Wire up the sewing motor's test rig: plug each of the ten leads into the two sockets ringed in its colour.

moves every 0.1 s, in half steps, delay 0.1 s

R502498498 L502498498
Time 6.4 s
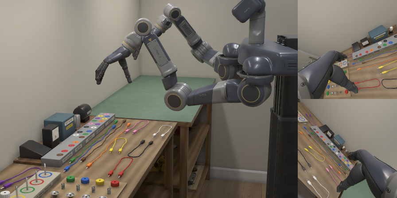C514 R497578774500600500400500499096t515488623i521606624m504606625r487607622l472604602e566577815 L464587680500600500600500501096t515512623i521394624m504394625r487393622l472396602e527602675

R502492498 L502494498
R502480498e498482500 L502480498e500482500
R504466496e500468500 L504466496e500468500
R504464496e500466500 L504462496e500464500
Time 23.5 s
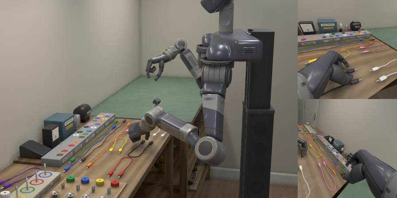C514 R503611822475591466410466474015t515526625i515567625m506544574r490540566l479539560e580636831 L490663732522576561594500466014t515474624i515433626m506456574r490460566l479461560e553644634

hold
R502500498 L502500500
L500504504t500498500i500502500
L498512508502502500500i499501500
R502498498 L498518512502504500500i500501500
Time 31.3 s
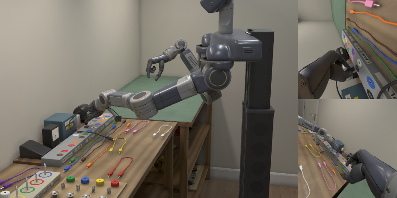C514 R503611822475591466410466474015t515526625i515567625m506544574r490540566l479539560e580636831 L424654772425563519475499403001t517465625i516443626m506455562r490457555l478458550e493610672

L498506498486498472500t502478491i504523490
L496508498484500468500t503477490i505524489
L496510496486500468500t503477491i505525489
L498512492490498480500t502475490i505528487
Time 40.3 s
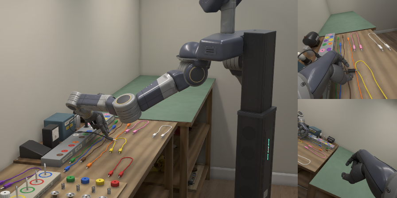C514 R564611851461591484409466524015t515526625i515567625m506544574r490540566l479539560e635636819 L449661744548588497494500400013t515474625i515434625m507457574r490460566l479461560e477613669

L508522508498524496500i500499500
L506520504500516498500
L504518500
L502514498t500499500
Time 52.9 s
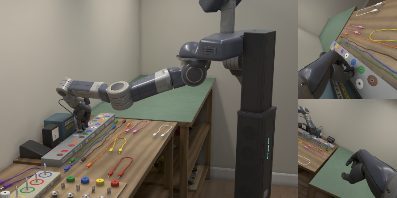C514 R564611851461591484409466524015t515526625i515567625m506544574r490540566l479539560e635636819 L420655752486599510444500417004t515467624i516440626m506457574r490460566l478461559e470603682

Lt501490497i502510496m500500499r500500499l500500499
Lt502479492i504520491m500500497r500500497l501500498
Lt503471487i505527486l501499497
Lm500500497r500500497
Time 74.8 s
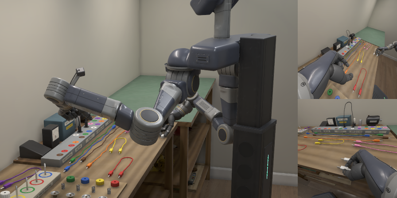C514 R515668759481575437404500529000t517538624i516558625m506544571r490540563l479539557e587657724 L441612640557570542559500419014t515473625i515433625m506457574r490460566l479461559e496603579

Rm500500497r500500497l500500498
hold
Rm500500497r500501497l500501498
hold
Rm500500497l500501498
hold
Rm500501498r499501499l500501499
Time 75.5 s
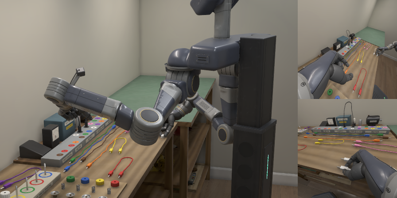C514 R515668759481575437404500529000t517538624i517558625m507544565r491541557l479541552e587657724 L441612640557570542559500419014t515473625i515433625m506457574r490460566l479461559e496603579

R502500500
R502496500
R502482500502498500500r500502499
R500464500504496498500t501520492i503480491m500500499l500501499
R500440498512488496500t500512496i501488496e546498584
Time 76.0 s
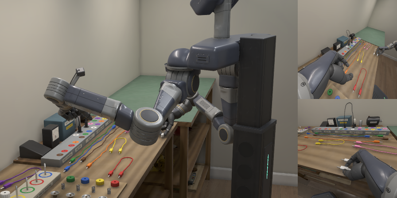C514 R515666759482576438404500528000t517538624i517558625m507545563r490543556l478541551e589657726 L441612640557570542559500419014t515473625i515433625m506457574r490460566l479461559e496603579

R498418496520480496500t500511496
R492402492528472496500t501512496
R492394490534468496500t502515494i503484494
R492390488538466500500t502518493i504481492
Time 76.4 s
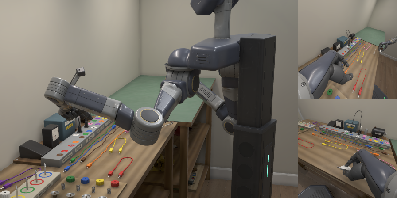C514 R514648758495587451401500511000t516537624i516559625m507545562r490543556l478542550e598653753 L441611640557570542559500419014t515473625i515433625m506457574r490460566l479461559e496603579

R492390486540464502500t502520492i504479491
R494392486538462504500t502523490i503476489e442396628
R494392488538462506500t503526488i502474487
R496392488538464510500t504527488i501472486e442378588
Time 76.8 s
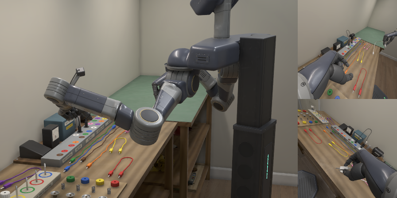C514 R512624757503598479401500483000t515538624i519558625m507545562r490543556l478542550e588633786 L441612640557570542559500419014t515473625i515433625m506457574r490460566l479461559e496603579

R496392486538464512500t505526488e452370572
R494394484536464514500t506527488i505473487e452374550
R488394480534464518500e460374534
R474398470534464520500e454376518
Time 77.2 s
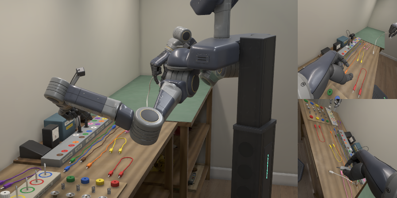C514 R510600754495600508410499456000t516538624i516558625m507545562r490543556l478542550e576605802 L441612640557570542559500419014t515473625i515433625m506457574r490460566l479461559e496603579

R462404458532466522500e436394498
R450428444530466524500e426426484
R438458436528466524500e430452478
R430496432524468526500e436484474
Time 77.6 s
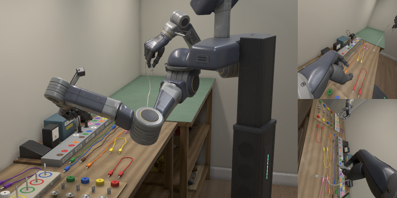C514 R499582744474592528425499433000t519538624i516558625m507545562r490543556l478542550e563582802 L441612640557570542559500419014t515473625i515433625m506457574r490460566l479461559e496603579

R428528436522470526500e436524472
R436556454518476522500t501527487
R446572474512482518500
R454584494508486514500
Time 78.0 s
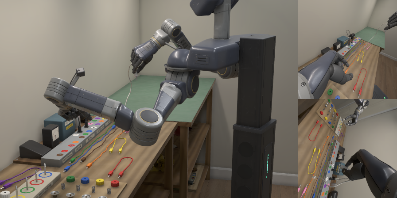C514 R482589732453581534441500420000t519538624i516558625m507545562r490543556l478542550e550583796 L441612640557570542559500419014t515473625i515433625m506457574r490460566l479461559e496603579

R454590506506488512500
R442586512504490510500t500526488
R428582516504492508500e508558488
R412578518504492508500e498544484
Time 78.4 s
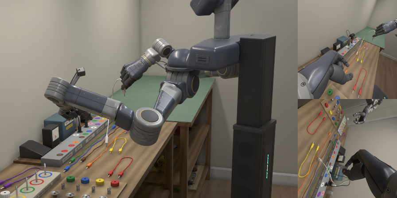C514 R471605732445576533447499415000t519538624i516558625m507545562r490543556l478542550e551599795 L441611640557571542559500419014t515473625i515433625m506457574r490460566l479461559e496603579

R402574520502494508500e486538478
R396572520502494508500e474532472
R394570522504494508500e468526468
R394568522502494508500e464520464
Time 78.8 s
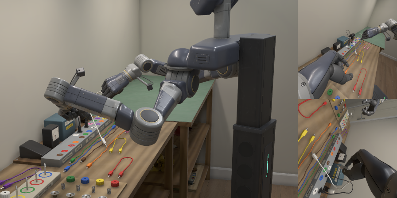C514 R446623736438572532453499412000t518538624i516558625m507545562r490543556l478542550e547606790 L441612640557570542559500419014t515473625i515433625m506457574r490460566l479461559e496603579

R396570522502492508500e460516460
R404570520502494508500e458514456
R416568518502496508500
R440562514502496506500
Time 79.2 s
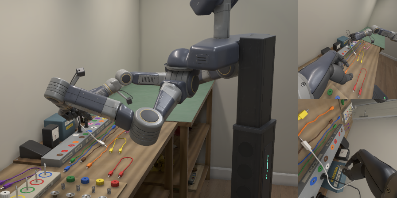C514 R423637740433568530458499409000t518538624i516558625m507545562r490543556l478542550e538609781 L441612640557570542559500419014t515473625i515433625m506457574r490460566l479461559e496603579

R466558510
R488546508500500502500t499526488
R500534504t499523490i505475489
R504518502t497515494i503483493
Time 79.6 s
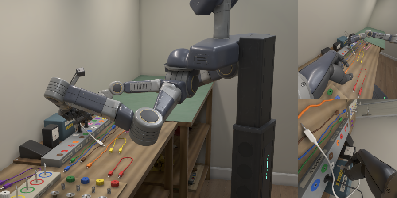C514 R415648742431566530459499409000t518538624i516559625m507545562r490543556l478542550e533613774 L441612640557570542559500419014t515473625i515433625m506457574r490460566l479461559e496603579

R504508500t498510496i503487495
hold
Ri502487495
Rt501512496
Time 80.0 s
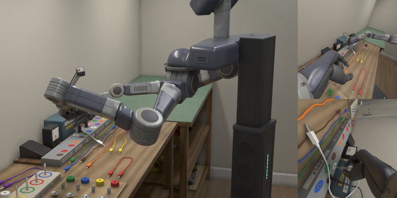C514 R415650742431566530459499409000t515537624i517558625m507545562r490543556l478542550e533614773 L441612640557570542559500419014t515473625i515433625m506457574r490460566l479461559e496603579

hold
hold
hold
hold
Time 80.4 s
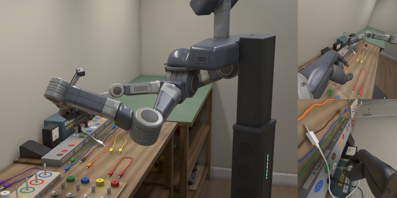C514 R415650742431566530459499409000t515537624i516558625m507545562r490543556l478542550e533614773 L441612640557570542559500419014t515473625i515433625m506457574r490460566l479461559e496603579

R504496500
hold
hold
Rt503513496i502488496
hold
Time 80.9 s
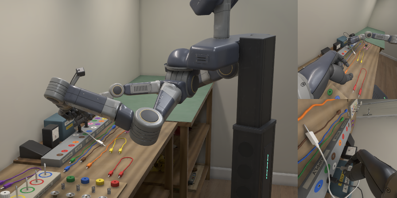C514 R415650742431566530459499409000t515537624i516558625m507545562r490543556l478542550e534614773 L441612640557570542559500419014t515473625i515433625m506457574r490460566l479461559e496603579

hold
R504506498496498504500
R504512496492498508500
R504510500
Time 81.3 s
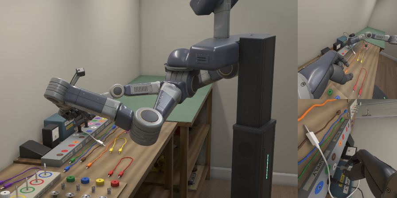C514 R415651741430566529460497409000t516537624i516559625m507545562r490543556l478542550e534615773 L441612640557570542559500419014t515473625i515433625m506457574r490460566l479461559e496603579

R504506500
R504508500
R504510500
R504508500
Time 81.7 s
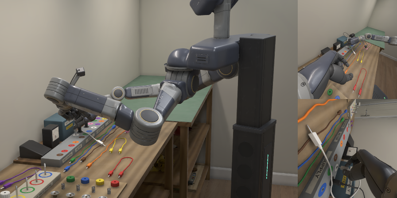C514 R415653741429564527460494409000t516537624i516559625m507545562r490543556l478542550e535618772 L441612640557570542559500419014t515473625i515433625m506457574r490460566l479461559e496603579

Rt502515495i503484494
Rt502518493i503481492
Rt503520492i504479491
Rt504523490i505476489
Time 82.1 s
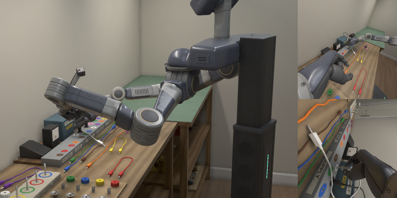C514 R416653741428564527460494409000t515538624i516559625m507545562r490543556l478542550e535618772 L441612640557570542559500419014t515473625i515433625m506457574r490460566l479461559e496603579

Rt504525489i505474488
Rt504526488i504472486
hold
hold
R504504504
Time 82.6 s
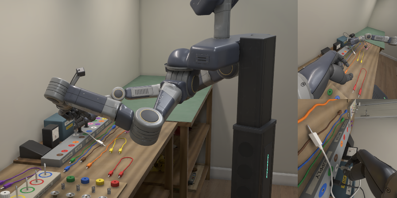C514 R415653741428564527460494409000t515538624i516559625m507545562r490543556l478542550e535618772 L441612640557570542559500419014t515473625i515433625m506457574r490460566l479461559e496603579

R504504506
R504504508
R504506510
R504508508
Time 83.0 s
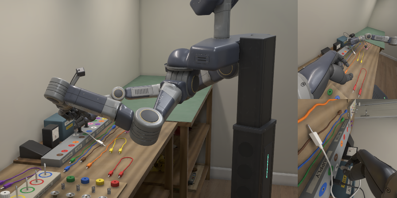C514 R416653742428564527460494409000t516538624i516559625m507545562r490543556l478542550e535618772 L441612640557570542559500419014t515473625i515433625m506457574r490460566l479461559e496603579

R504510504
hold
hold
hold
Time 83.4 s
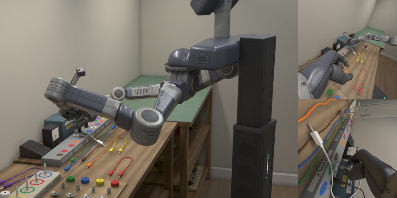C514 R416653742428564527460493409000t517538624i516559625m507545562r490543556l478542550e536618772 L441611640557570542559500419014t515473625i515433625m506457574r490460566l479461559e496603579

hold
hold
R504506502
R504504502
